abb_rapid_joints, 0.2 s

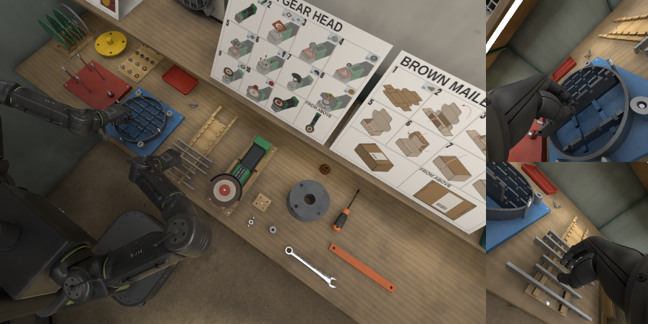R joints 116 37 -121 127 58 -67 100, 477 -98 67, 1 1 -100, 100 0 1, 14, tips 12 26 104, 20 52 105, 6 53 105, -8 34 56, -18 33 50. L joints 115 49 -120 128 46 -66 92, 510 156 85, 17 1 -99, -99 1 -17, 0, tips 13 -34 104, 19 -45 105, 5 -45 105, -9 -36 47, -18 -35 43. Torso joints 612. Base. Camera 345 -504 1013, 29 18 -94, 57 -82 2
T_ROB_R: MoveAbsJ [116.2,36.8,-120.7,126.8,57.6,-67.1,99.7], vmax, fine, tool0;
T_ROB_R: g_MoveTo 14.1;
T_ROB_R: Set_thumb [12.3,26.1,104.0];
T_ROB_R: Set_index [19.8,52.4,105.3];
T_ROB_R: Set_middle [5.6,53.1,104.9];
T_ROB_R: Set_ring [-8.3,33.8,55.6];
T_ROB_R: Set_little [-17.9,32.7,50.1];
T_ROB_L: MoveAbsJ [114.6,49.1,-119.8,127.9,46.4,-66.3,91.8], vmax, fine, tool0;
T_ROB_L: g_MoveTo 0.0;
T_ROB_L: Set_thumb [13.1,-34.1,103.9];
T_ROB_L: Set_index [19.4,-45.3,105.1];
T_ROB_L: Set_middle [5.3,-45.2,104.7];
T_ROB_L: Set_ring [-9.0,-36.0,46.9];
T_ROB_L: Set_little [-18.5,-35.2,42.9];
Set_torso [612.3];
Set_base [0.0,0.0,0.0];

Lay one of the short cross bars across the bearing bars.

T_ROB_R: MoveAbsJ [117.0,41.6,-122.1,129.0,57.5,-66.2,96.3], vmax, fine, tool0;
T_ROB_R: g_MoveTo 14.4;
T_ROB_R: Set_thumb [12.3,25.3,104.1];
T_ROB_R: Set_index [19.9,53.2,105.3];
T_ROB_R: Set_middle [5.7,53.0,105.1];
T_ROB_R: Set_ring [-8.4,33.8,55.8];
T_ROB_R: Set_little [-17.4,32.9,49.3];
T_ROB_L: MoveAbsJ [114.3,48.9,-119.7,128.0,46.8,-66.5,92.1], vmax, fine, tool0;
T_ROB_L: Set_thumb [19.0,-69.3,80.8];
T_ROB_L: Set_index [15.1,-24.3,93.2];
T_ROB_L: Set_middle [3.5,-26.5,92.0];
T_ROB_L: Set_ring [-9.1,-36.2,46.6];
T_ROB_L: Set_little [-18.2,-35.2,43.0];
Set_base [0.2,-0.2,0.0];
